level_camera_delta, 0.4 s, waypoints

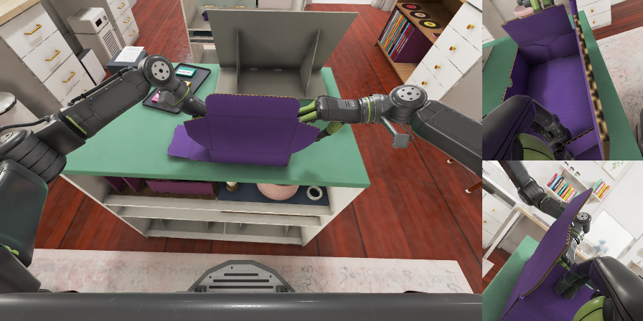R 158 403 368, -57 82 6, -82 -57 10, 49, tips 15 15 125, 23 78 125, 6 79 126, -10 40 66, -21 39 60. L -93 460 385, -3 96 -28, -97 -10 -23, 0, tips 14 -40 124, 23 -52 125, 6 -51 124, -10 -43 55, -22 -42 50. Base. Head 0 55. Camera 1228, 0 82 57, 100 0 0

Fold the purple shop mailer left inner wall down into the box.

R470510505500499500502t500500500i500502500m500501499r500500499l500500500 L499504500500500500500t504462478i498512494m498520487r500501501l501501501 B499499500 E502500
